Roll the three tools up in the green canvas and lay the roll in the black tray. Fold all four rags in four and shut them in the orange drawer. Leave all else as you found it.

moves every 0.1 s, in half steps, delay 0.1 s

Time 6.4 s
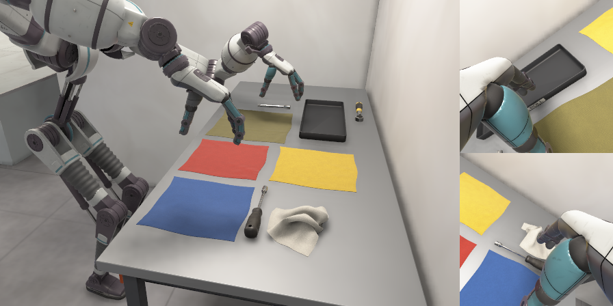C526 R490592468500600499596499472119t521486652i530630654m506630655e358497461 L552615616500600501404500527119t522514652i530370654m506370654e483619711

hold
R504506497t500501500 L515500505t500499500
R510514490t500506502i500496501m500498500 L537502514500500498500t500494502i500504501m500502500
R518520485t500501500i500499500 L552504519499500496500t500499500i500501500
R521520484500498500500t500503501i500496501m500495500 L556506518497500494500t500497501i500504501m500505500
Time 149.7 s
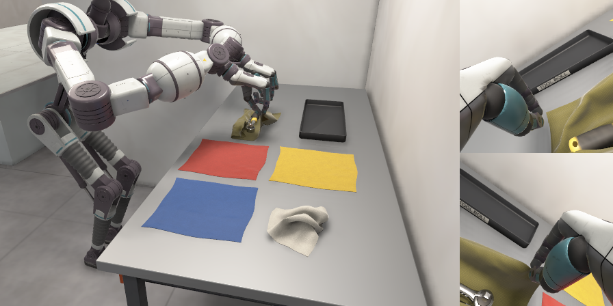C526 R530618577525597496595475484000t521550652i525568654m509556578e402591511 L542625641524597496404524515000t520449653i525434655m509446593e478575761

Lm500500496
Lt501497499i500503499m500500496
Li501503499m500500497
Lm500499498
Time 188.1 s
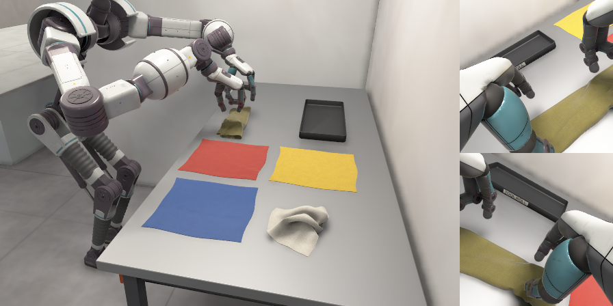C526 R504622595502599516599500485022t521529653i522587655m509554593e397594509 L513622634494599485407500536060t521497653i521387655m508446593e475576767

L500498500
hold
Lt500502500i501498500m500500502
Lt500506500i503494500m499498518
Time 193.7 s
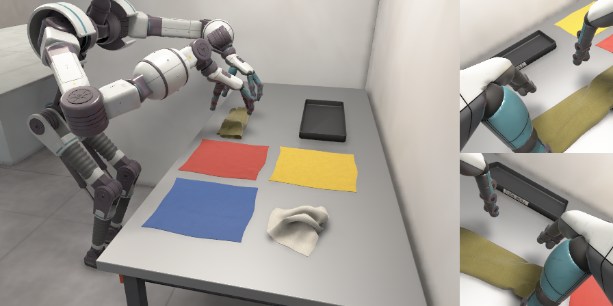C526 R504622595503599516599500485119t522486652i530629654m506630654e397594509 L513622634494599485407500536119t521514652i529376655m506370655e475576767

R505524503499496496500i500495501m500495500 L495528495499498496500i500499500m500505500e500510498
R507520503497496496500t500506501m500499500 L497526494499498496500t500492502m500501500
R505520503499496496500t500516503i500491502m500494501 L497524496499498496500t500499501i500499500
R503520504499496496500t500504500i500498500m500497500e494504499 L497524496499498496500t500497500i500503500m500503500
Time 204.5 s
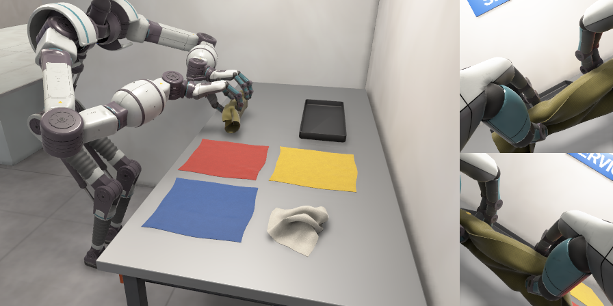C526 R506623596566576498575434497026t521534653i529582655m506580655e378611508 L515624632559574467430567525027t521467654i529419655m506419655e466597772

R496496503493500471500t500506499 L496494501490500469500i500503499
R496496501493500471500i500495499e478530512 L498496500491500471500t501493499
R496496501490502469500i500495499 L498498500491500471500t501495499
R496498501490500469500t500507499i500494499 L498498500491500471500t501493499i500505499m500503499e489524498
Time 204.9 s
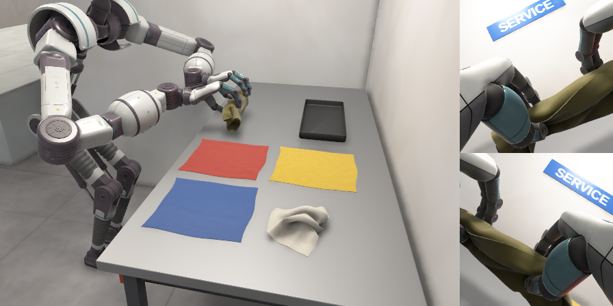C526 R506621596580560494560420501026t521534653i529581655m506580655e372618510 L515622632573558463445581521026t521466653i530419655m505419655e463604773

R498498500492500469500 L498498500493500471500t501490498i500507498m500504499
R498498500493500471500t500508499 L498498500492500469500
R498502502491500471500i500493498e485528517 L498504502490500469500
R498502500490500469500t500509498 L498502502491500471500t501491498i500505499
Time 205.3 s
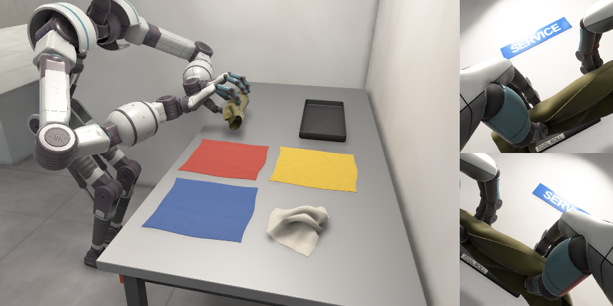C526 R506620596591541491542409506026t521534654i530581655m506580655e368625513 L515621632583540460464592516024t521466653i530421654m505420654e461609772

R498502500493500471500 L500502500491500473500
R498502500495500483500t500510498i500492498 L500502500495500483500t501492498i500504499e500512490
Rt500510498
R500498500500500498500 Lt501494499i500503499
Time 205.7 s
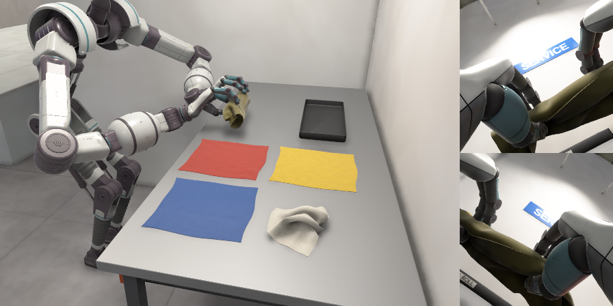C526 R505620596596524489525404511026t521534654i530582655m506580655e365630516 L515621632588522458481597511024t521465653i530421654m505421654e459613771

Rt500511497i500491498 L498498500
Ri500490498
Rt500511497
Rt500511497 Lm500501500
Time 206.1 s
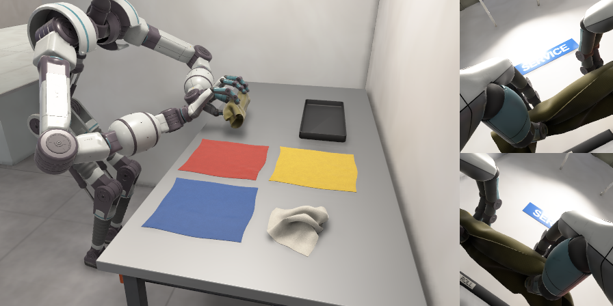C526 R506620596597523489525404510025t522535653i530582655m506580655e366630517 L515621632588522458481598511024t521466653i530422654m505421654e459613771

Ri500489497
R498498500i500488497 Lt500494499
Rt499511498
hold
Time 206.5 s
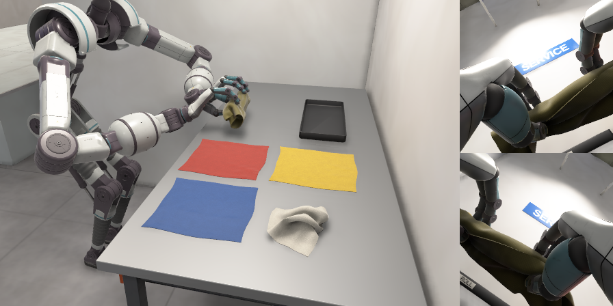C526 R506620596597524489525404510025t522535653i530582655m506580655e366630517 L515621632588522458481598511024t521466653i530422654m505421655e459613771

Rt499512498i499488496 Lt500495499
Ri499487496 Li500501500
hold
Rt500513497
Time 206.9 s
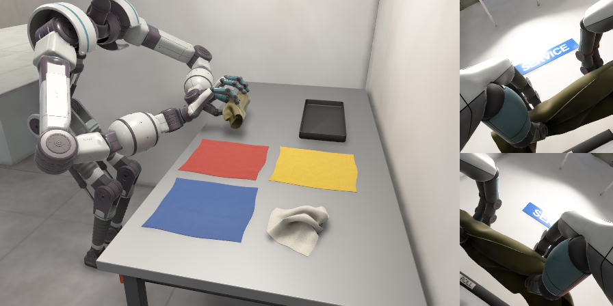C526 R506620596597524489525404510025t521535654i530580655m506580655e366630517 L515621632588522458481598511024t521466653i530422654m505421655e459613771

hold
Lt500496500
Rt500514497
hold
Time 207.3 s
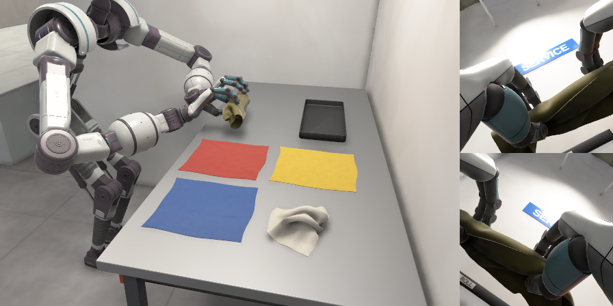C526 R506620596597524489525404510024t521535654i530580655m506580655e366630517 L515621632588522458481598511025t521466653i530422654m505421655e459613771

Ri500488497
hold
hold
R504498499501500506500t500514496i500487496 L504498499501500508500t500496499
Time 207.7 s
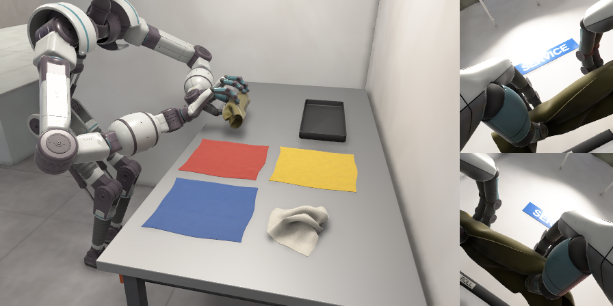C526 R506620596597524489525404510024t521536654i530580655m506580655e366630517 L515621632588522458481598511025t521467654i530422654m505421655e459613771

R509496496504500520500e512480488 L509496496506500519500
R515494495507498527500e519470482 L515494495509500527500
R515496495508498531500e521466482 L515496495510500531500
R516498497508498531500e523466484 L515496495510500531500
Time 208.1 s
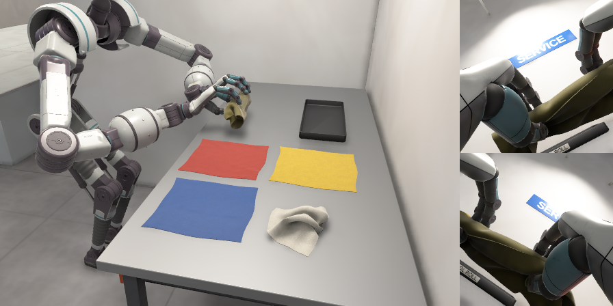C526 R508620596593534489535407507023t521536653i530580654m506580655e368627515 L517621631585533459470594514025t521467654i530422654m505421655e460611771

R514498497508500531500e528464485 L516496497510500531500
R516502497508500531500 L516498497510500531500
R515502495508498531500i499488497 L517500495508500531500
R515502495508498533500t501512497 L517502495508500531500e519464494
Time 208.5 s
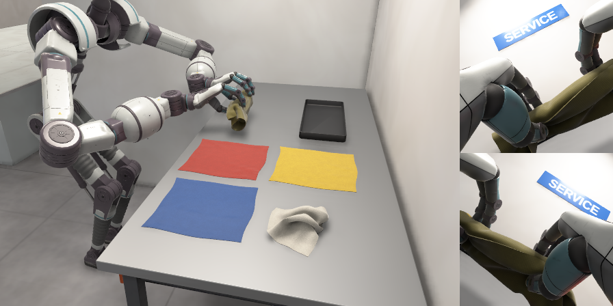C526 R511621595584554492555416502022t521537653i530579654m506580655e373621512 L520622630576553462450585520025t521467654i530422654m505421655e463605772

R515502495508500533500 L517502495510500531500e521458494
R517502495508500531500 L517502495510500531500e523458490
R517504495508498531500 L517504495510500533500
R517504495510498531500 L519504494510500533500
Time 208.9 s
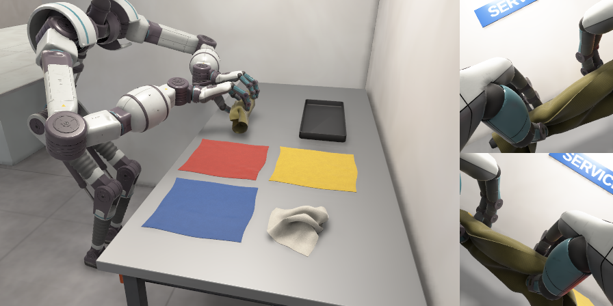C526 R514623594569572496572431497022t521537653i530579655m506580655e380613510 L523623629562571466433571524025t521467654i530422654m505421655e467597770

R517504495510500531500i500489497 L519504494510500531500
R517506495508500531500t501511498 L517506495510500531500
R519506494508498531500i500490497e538462499 L520506496510500531500e520460486
R519508494507498529500e535464500 L520506496507502529500e519462484
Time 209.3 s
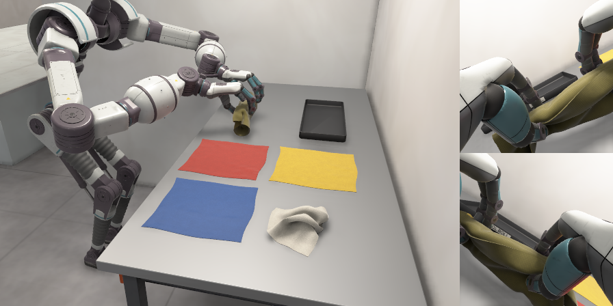C526 R517626593552586501586449493021t521537653i530579654m506580655e387607510 L527626628545585471419552528025t521467654i530422655m505421655e471591767

R519508494507500525500e531472502 L519508494507500527500e516470485
R519512494506500523500t501510498 L519514494506500523500e515478481
R521514494506500521500t501509498 L521514494506500521500
R519520494506500523500i500491497 L521518494508500523500
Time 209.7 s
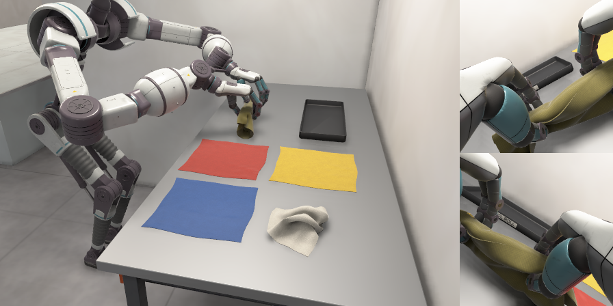C526 R521628592534594506594466491020t521538653i530579654m506580655e394601510 L530629627528593476411534530026t521467654i530421655m505421655e475585764

R519518494506498521500t501507498 L521518494506500523500
R517520493508498521500 L517518495506500521500
R515522495508500521500t500504499i499494498 L513520496506500521500
R509520496505500517500t500502500i499495499 L510518498505502517500
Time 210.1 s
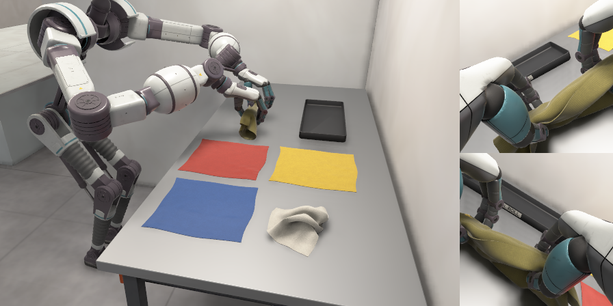C526 R524632591519598511598482490016t522542652i530576653m506580655e400599513 L533633627512597480407518532028t522468654i530420655m505421655e477582759

R504520497502500510500t499501500i499496499 L504518499504502509500
R500518498t498500500i500497500 L500516500
R500516498t498500500i500498500 L500516500
R502516498500500500500t498499500i500499500 L500518500500500502500e500500500
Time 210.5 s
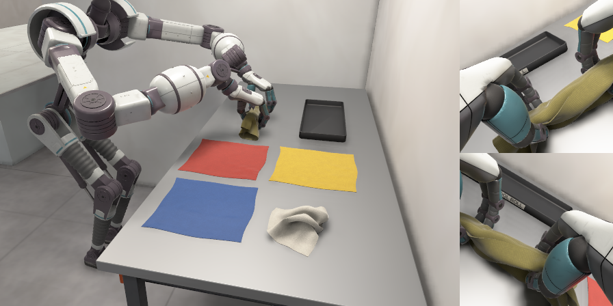C526 R525636591511599513599491490016t523541652i529575653m506580655e403599514 L534637626504598482406510533028t522468654i530419655m505421655e478582757

R502520500500500502500t497498500i501500500 L500518500
R502520498i501502500 L502512500
R500520498t497500500i500504501 L502508500
Rt498501500i500504501
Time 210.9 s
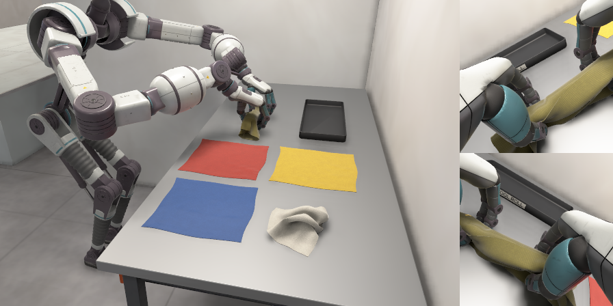C526 R525637591511599513599491490020t522537653i530575654m506579653e403600514 L534640626504598482406509532023t522465653i530420655m505422654e478583757

Rt498502500i500503501
hold
hold
Rm500497500 L502504500500500500500
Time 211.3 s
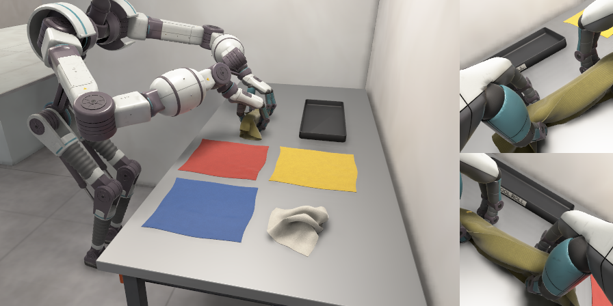C526 R525639591510599513599491490025t521534654i530579655m506581655e403600514 L534640626503598483406509532024t521465653i530420655m505422654e478583757

Rt499504499
Rt499505499
Rt500505499m500497499
hold
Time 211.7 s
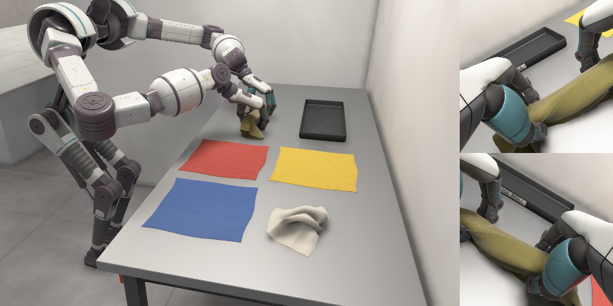C526 R525639591510599513599491490025t520535654i530579655m506580655e402600514 L534640626503598483406508532024t521465653i530420655m505422654e478583756

hold
Rt501504499
hold
Rt501504499
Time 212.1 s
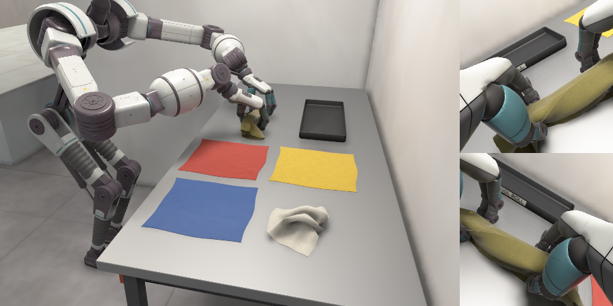C526 R525639591510599513599491490023t520536653i530579655m506580655e402600514 L534640626503598483406508532024t521465653i530420655m505422654e478583756

Rt501504499m501498499
L500504500
L498504500t500498500i500502500m500499500
L496504501500500500500t500499500i500501500
L494504501t500503500i500497500m500494500
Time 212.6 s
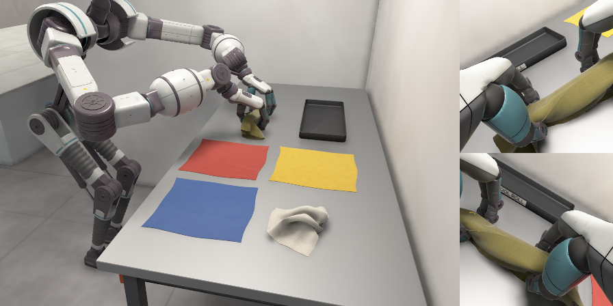C526 R525639591510599513599491490022t521537653i530579655m507580655e402600514 L534640626503598483406508532024t521465653i530419655m505421654e478583757

Rm499498499 L494504501t500501500i500501499m500498500
L492504503t500505500i500498499m500496500
L492504503i500500499m501500500
Rm500498499 L492502503t499509500i500496499m500496500
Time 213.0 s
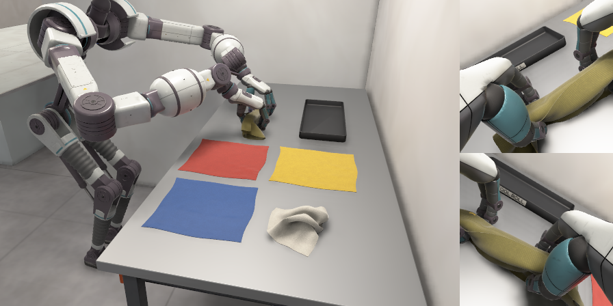C526 R525639591510599513599491490022t521537653i530579655m506580654e402600514 L533640627503599483406508532026t522463653i530417655m505418654e478583757

Rt500503500 L492502503500500502500i500499500m500499500
L492504503t499510501i500496500m500496500
L494504501t499508501
L492504501t500511501i500494500m500494500
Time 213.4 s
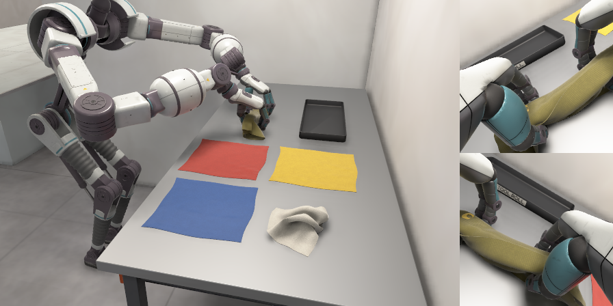C526 R525639591510599513599491490022t521537653i530579655m506580654e402600514 L532640627502599483406507532036t521470653i530413655m506414654e478583758

Rt500502499 L492504501t500509501i500498500m500498500
L492504503t500511500i500497500m500496500
L494504503i500499500m500498500
L494506503t500511500i500497500m500495500
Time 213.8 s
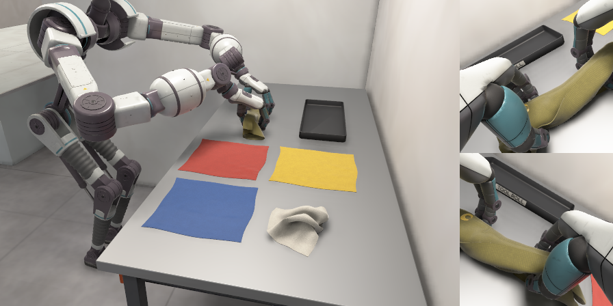C526 R525639591510599513599491490022t521537653i530579655m506580654e402600514 L530640628502599483406507532048t521477653i530408655m506409655e478583758

L492506503500500500500t500507500
L492506503t500510500i500495500m500494500
L492506503t500507500i500497500m500498500
Rt500502500 L492504503500500500500t500509500i500495500m500496500
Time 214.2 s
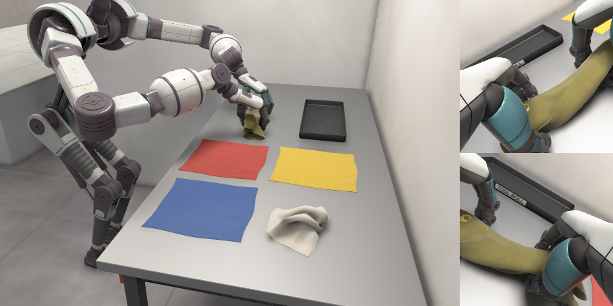C526 R525639591510599513599491490022t522537653i530579655m506580654e402600514 L529640628502599483406507532059t521484653i530404655m506404655e477583759

L492506503i500498500m500498500
Rt500501500m500498500 L494506503500500500500t500509500i500495500m500495500
L494504503t500506500i500498500m500497500
L492504503500500500500t500508500i500495500m500495500
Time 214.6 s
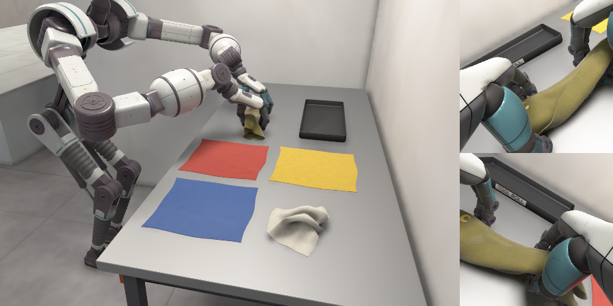C526 R525639591510599514599491490022t521537653i530579655m506580654e402600514 L528640629501599484406506533069t521489653i530400655m506399655e477583759

L492504503t500509500i500493500m500493500
Lt500512499i500489500m500491500
Lt500510499i500493500
hold
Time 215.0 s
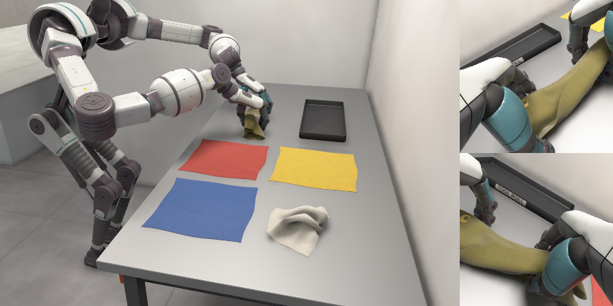C526 R525639591510599513599491490023t521536653i530579655m506580655e402600514 L526640629500599484406506533087t521499653i530391655m506391655e477583760

Lt500502500m500501500
Lt500492501i500503500
Lt500485502i500507501m500504500
Rm501498500 Lt500479501i499510500m500505499
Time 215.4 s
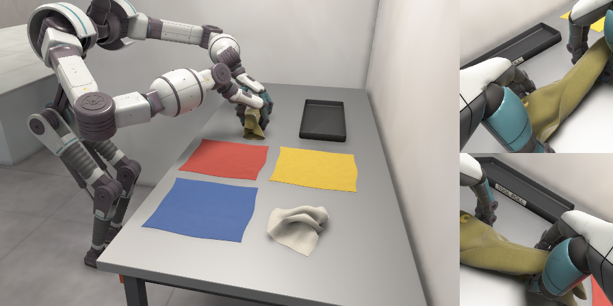C526 R525639591510599513599491490023t522536653i530579655m506580655e402600514 L526640629500599484406506533094t522503653i530388655m506389655e477583760

Rm501498500 Lm500505499
Rm501498499 Lt500491500i500504500m500504500
Lt500495500i500503500m500505501
Lt500497500m500505501
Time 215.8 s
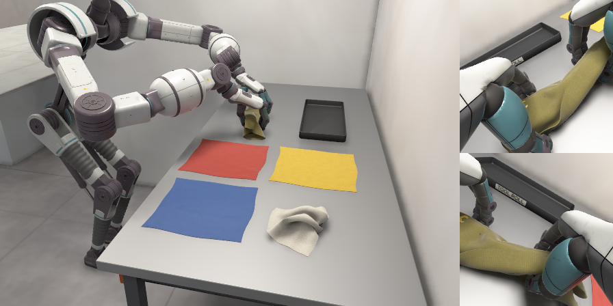C526 R525639591510599513599491490023t521536653i530579655m507579655e402600514 L526640629500599484406505533070t522486654i529397655m506395654e477583760

Rm499499499 Lt500498500m500504500
Li500502500m500503500
R500500500t499499500i500503500m499501499
R496500501t499497499i500504500m500503499
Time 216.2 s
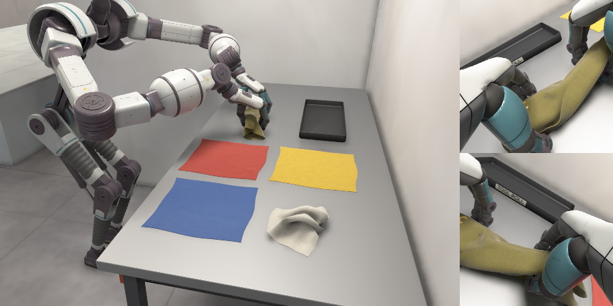C526 R525639591510599513599491490023t521536653i530579655m506580654e402600514 L526640629500599484406506533066t522486654i530399655m506400655e477583760

R492500501i500502499m500502499 Lt500499500
R490500502500500502500t500495500i500504500m500505500 Lm500501500
R490500502i500502500m500503500e497492496
R492500501t501495500i500505500m500506500
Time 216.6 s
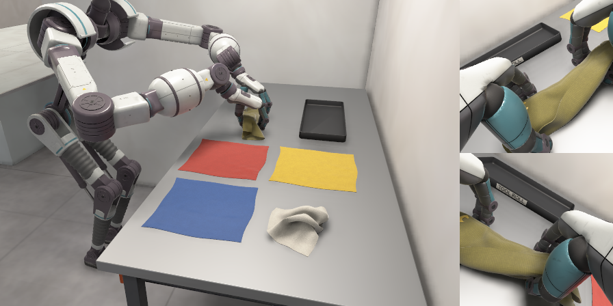C526 R523639591510599514599492490030t521533653i530583654m506584654e402600514 L526640629500599484406506533065t522486654i529400655m506401655e477583760

R492500501t501497500i500503500m500503500 Lm500501500
R492502501500500502500t500495500i500506500m500505500
R492502501t500497500i500503500m500502500
R494500501t500495500i500505500m500504501
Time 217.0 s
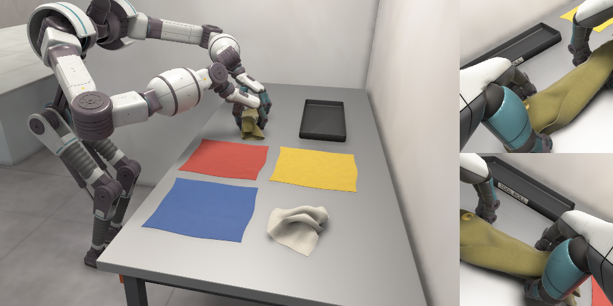C526 R521639592509599514599492490041t521528653i530588654m506590654e401600513 L526640629500599484406506533064t522486654i529400655m506402655e477583760

R494500501t500497500i500502500m500502500
R494500501500500502500t500494500i500505500m500505500
R494502501t500497500i500502500m500502500
R496502499t500495500i500505500m500505500
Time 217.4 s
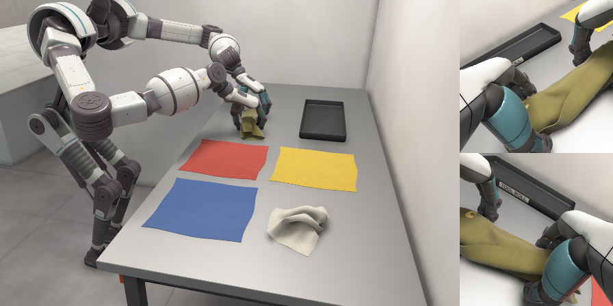C526 R520639592508599514599493490050t521523653i530593655m506594654e400600513 L526640629500599484406506533064t522486654i529400655m506402655e477583760

R496502499t500498500i500502500m500502500
R496500501500500502500t500495500i500505500m501505500
R496500501t501497500i500502500m500501500
Rt501494500i500505500m500504500
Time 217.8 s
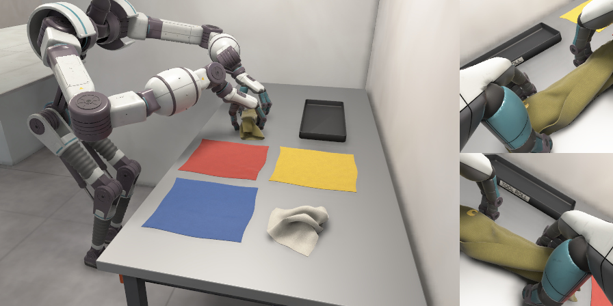C526 R519639592508599514599494490059t521519653i530597655m506599654e400599513 L526640629500599484406506533064t522486654i529400655m506402655e477583760

Rt500498500i500502500m500501500
R500500498t500495500i500505500m500504500
R500498498500500502500t500493500i500507500m500506500
R500492498t500490500i500510500m500509500
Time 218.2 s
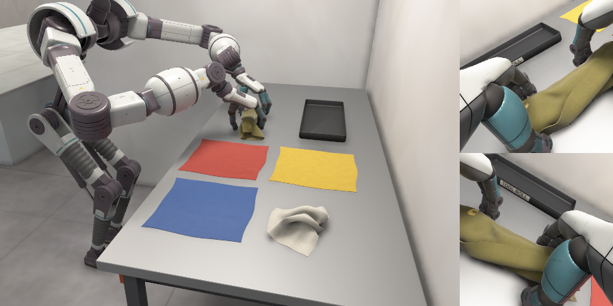C526 R518639592507599514599494490067t521514653i530602655m506602654e400599512 L526640629500599484406506533064t522486654i529400655m506402655e477583760

R500484498t500489500i500510500m500511500
R499474496t500490500i500509500m500510500
R499468496
R499464496
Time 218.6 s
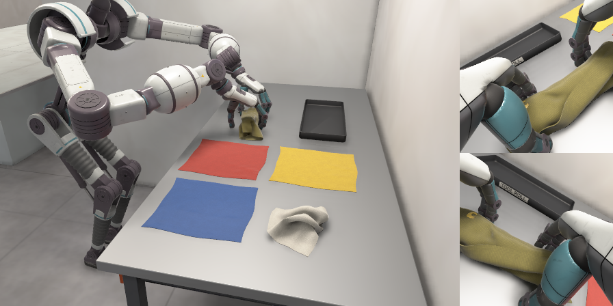C526 R518636591507599514599495490092t521502653i530614655m506615654e400598512 L526640629500599484406506533064t522486654i529400655m506402655e477583760

R499464496e502478491
R501466494
R501472492 Lt499500500
R498476488498500502500 L502500500t499505500i500495500m500494500
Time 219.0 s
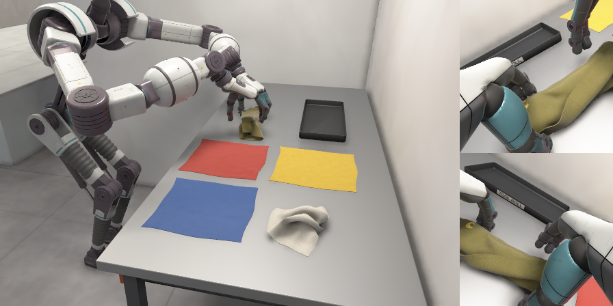C526 R518628590507599514599495490098t521498653i530617655m506617654e400594511 L526640629500599484406506533064t522486654i529400655m506402655e477583760

R496480480494500503500 L500494500t499501500i500497500m500496500
R493482473494500503500 L500484502t500505500i500494500m500493500e501488504
R491482463494500503500 L500476502t500501500i500498500m500497500e503482504
R488482455494500503500 L500470500t500504500i500495500m500495500
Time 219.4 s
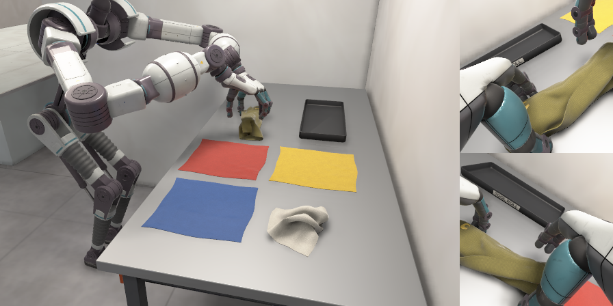C526 R517624587505599512599496490098t521498653i530617655m506617654e400591509 L526638629501599484406506533071t521488654i530396655m506397655e477582760

R486484448494500503500 L500468498i500498500
R485484440494500501500 L502466500t500506500i500495500m500494500
R483486432494500501500e463472476 L500474502t500508500i500493500m500492500
R480488426494500503500 Lt500510500i500490500m500490500
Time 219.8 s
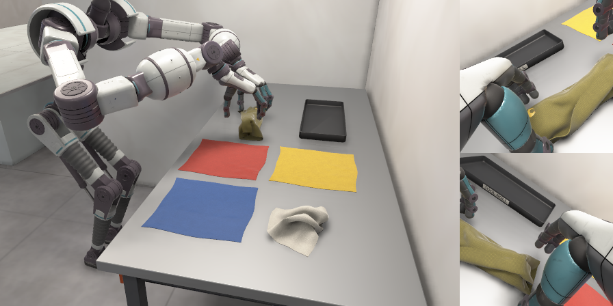C526 R514620576504600508599497490098t521498653i530617655m506617654e395588506 L527632629501599483406506533081t521493654i530392655m506391655e477579761

R479488420494500503500
R478490415494500503500
R478490411494500503500
R475492407494500503500
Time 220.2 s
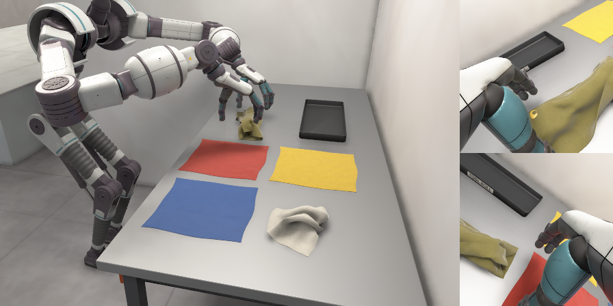C526 R510618559502600503599498490098t521498653i530617655m506617654e385583500 L527630630501599483406506533100t521502654i530382655m506382655e477578761

R480494422494502503500
R488498457
hold
R502502502
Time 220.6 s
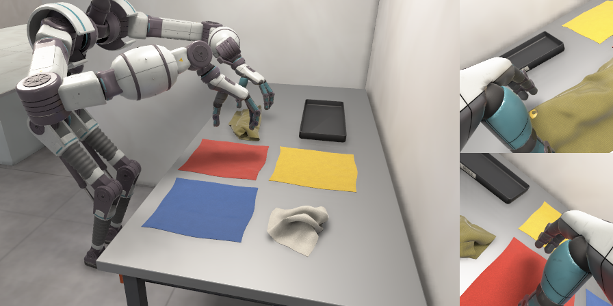C526 R506616544500600500599500489098t521498653i530617655m506617654e377580497 L526630629501599484406506533100t521503654i530382655m506382655e477578761

hold
hold
hold
L500498498
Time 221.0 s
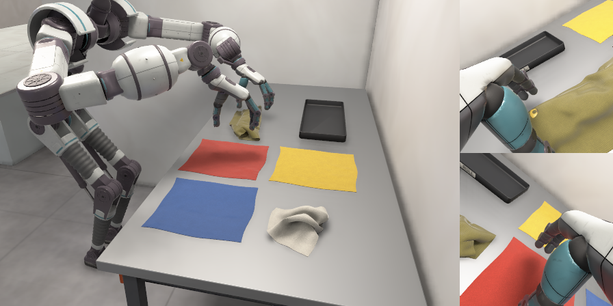C526 R506617544500600500599500489098t521498653i530617655m506617654e377581497 L527630630501599484406506533100t521503654i530382655m506382655e477578761

hold
L500500498
hold
hold
R505500536501498494500t500502500m500499500e509498502 L495494505499500494500t500501500i500499500m500501500
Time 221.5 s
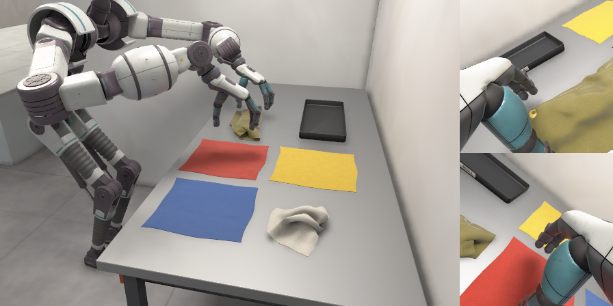C526 R506617544500600500599500489098t521498653i530617655m506617654e377581497 L527630629501599484406506533100t521503654i530382655m506382655e478578760

R511500571501498486500t500503500i500498500m500498500 L491490508496500489500t500497500i500502500m500503500
R513500591501498482500t500505501 L490488510496500487500t500493501i500503501m500502500
R512502589501498484500t500502500i500499500 L490490512496500487500t500501500i500499500
R513504583501500484500t500501500i500499500m500498500 L492490510496500487500t500500499i500501499m500502499
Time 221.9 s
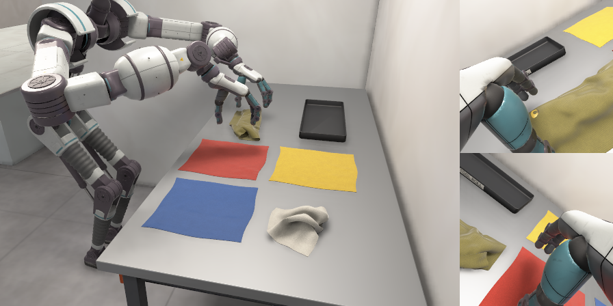C526 R508617556508600501599492490094t521501653i530615655m506616654e380582498 L525628630507598482406513532096t521500654i530383655m506384655e476579763

R512504579501500484500t500501500i500498500 L491492508496500487500t500500499i500500499m500503500
R511504573501498484500t500503500e525522516 L491494506496500487500i500502499e493502516
R509506572501498484500t500507500i500496500m500498500e525522516 L491494508497500486500t500496500i500504500m500502500
R508506568501498482500t500501500i500499500m500499500e521526516 L491494508497500486500t500493501i500505501m500503500
